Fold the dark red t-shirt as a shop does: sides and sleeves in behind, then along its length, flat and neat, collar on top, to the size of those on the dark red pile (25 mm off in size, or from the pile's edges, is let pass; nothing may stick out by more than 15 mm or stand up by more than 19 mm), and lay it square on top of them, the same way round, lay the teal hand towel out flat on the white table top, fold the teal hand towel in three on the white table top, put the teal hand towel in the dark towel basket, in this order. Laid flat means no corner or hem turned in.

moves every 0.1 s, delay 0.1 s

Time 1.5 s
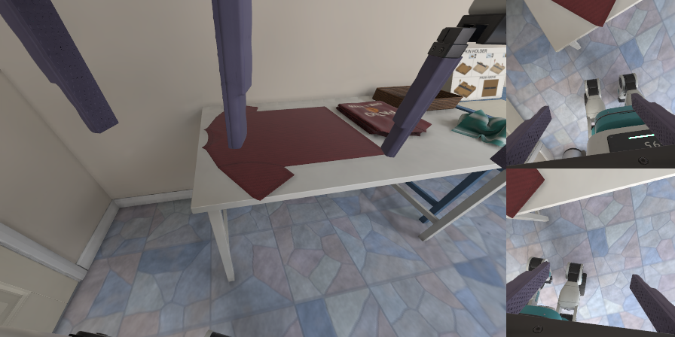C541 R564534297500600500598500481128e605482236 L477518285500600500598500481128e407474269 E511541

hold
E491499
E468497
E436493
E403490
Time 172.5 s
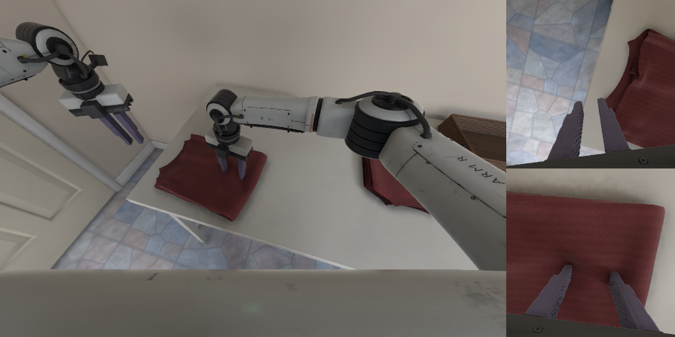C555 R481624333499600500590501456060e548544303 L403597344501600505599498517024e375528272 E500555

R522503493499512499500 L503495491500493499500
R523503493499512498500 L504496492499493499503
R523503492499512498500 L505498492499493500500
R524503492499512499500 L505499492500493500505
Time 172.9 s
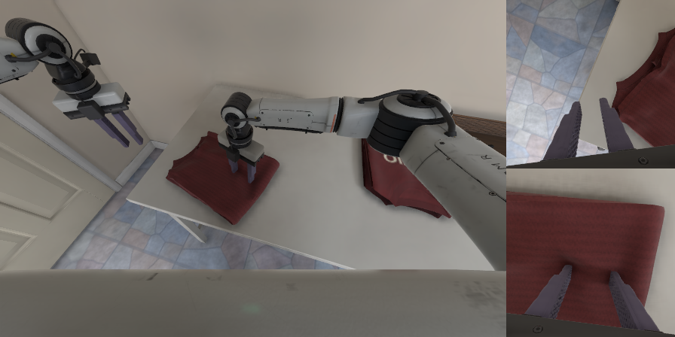C555 R489624330499600500581501441060e558544304 L405594340501600505596497527030e373528269 E500555

R524503491499512499500 L504499491500493499500
R524503491499512499500 L505499491499493498504e497497495
R523503491499512499500 L506499491499493498500e498495496
R523504491499512499500 L507500491499493499505e498497496
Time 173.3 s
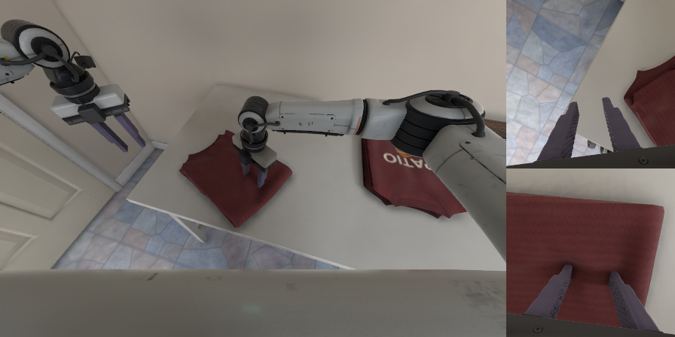C555 R499624327499600501569501428060e568544303 L407594336503600505592496538039e371527267 E500555

R523503490499512499500 L508500490499493499500e497501495
R523503489499513499500 L509499491499493498504
R523503487499513499500 L510500491499493498500
R522503487499512499500 L509500491499494499500
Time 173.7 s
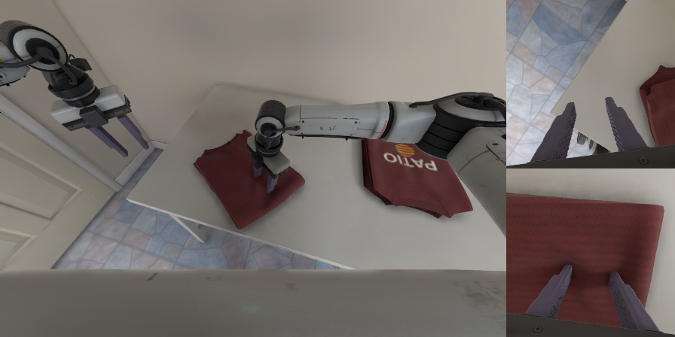C555 R507624323499600501555502416060e578543301 L411593332504600504588494548048e370527265 E500555

R514503491 L506500494499496499500
R506503496498503499500
L500500501500500500500
hold
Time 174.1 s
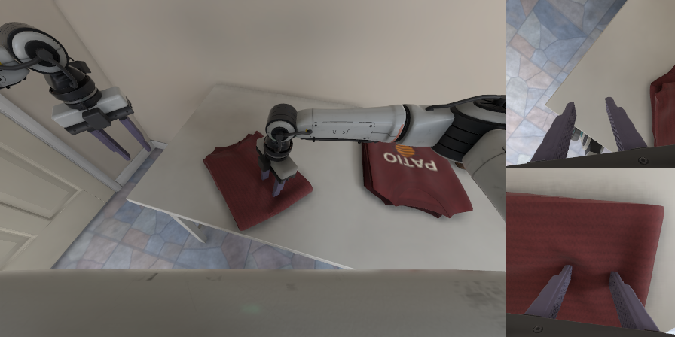C555 R512624320499600500547501412060e584543300 L413593330505600503585494552048e370527264 E500555

L500500500
hold
hold
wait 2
R510503492500505499500 L505500496500497499504
